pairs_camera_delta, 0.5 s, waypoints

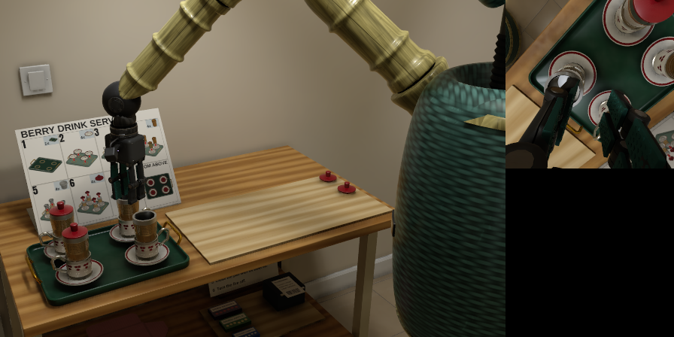R -301 57 1428, -1 92 39, -85 -22 48, 37. Base. Camera 809, 0 -92 -39

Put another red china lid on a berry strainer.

position x=+97 y=-20 z=+82 rotation rx=+0.3 ry=+0.2 rz=-0.4 grip=+7 | base forward=+0 left=+0 turn_left=+0.0
